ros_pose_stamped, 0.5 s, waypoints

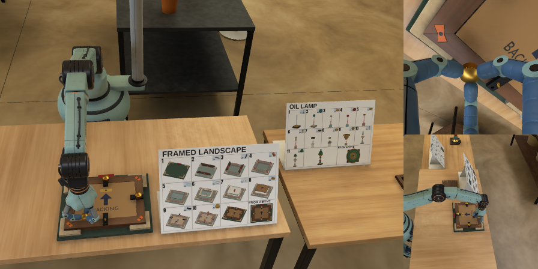R 650 -4 66, 0 0 -100, -25 97 0, 19, tips 0 -18 131, 14 9 130, -15 9 130. Base. Camera 1521 153 1221, -72 18 -67, 16 98 8
pose: {position: {x: 0.6496, y: -0.0043, z: 0.0658}, orientation: {x: 0.124, y: -0.992, z: -0.001, w: 0.000}}
gripper: {position: 0.0186}
thumb: {thumb_x: 0.0000, thumb_y: -0.0183, thumb_z: 0.1308}
index: {index_x: 0.0143, index_y: 0.0086, index_z: 0.1303}
middle: {middle_x: -0.0146, middle_y: 0.0086, middle_z: 0.1303}
base: {forward: 0.0000, left: 0.0000, turn_left: 0.000}

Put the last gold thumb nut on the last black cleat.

pose: {position: {x: 0.6477, y: 0.0447, z: 0.0678}, orientation: {x: 0.518, y: -0.855, z: 0.000, w: 0.001}}
gripper: {position: 0.0039}
thumb: {thumb_x: 0.0000, thumb_y: -0.0038, thumb_z: 0.1202}
index: {index_x: -0.0057, index_y: -0.0034, index_z: 0.1126}
middle: {middle_x: 0.0049, middle_y: -0.0029, middle_z: 0.1128}
base: {forward: 0.0000, left: 0.0003, turn_left: 0.000}
